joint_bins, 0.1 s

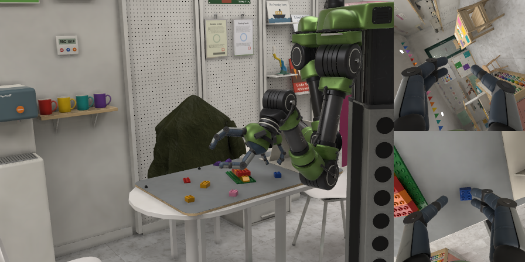R joints 72 -28 134 39 -95 110, 212 -401 817, 0 0 -100, -99 -11 0, 42, tips 0 -30 145, 12 29 146, -12 29 147. L joints 46 12 135 0 -107 -45, 491 550 1113, 91 28 -29, -39 38 -84, 43, tips 0 30 145, 12 -29 146, -12 -29 146. Torso joints 589. Base. Camera 512 1730 1422, 3 -98 -20, -100 -2 -4

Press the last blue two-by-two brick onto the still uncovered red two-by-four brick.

129 126 128 128 130 127 85 128 128 128 128 128 128 128 128 128 128 128 128 128 128 128 87 128 128 128 128 128 128 128 128 128 128 128 128 128
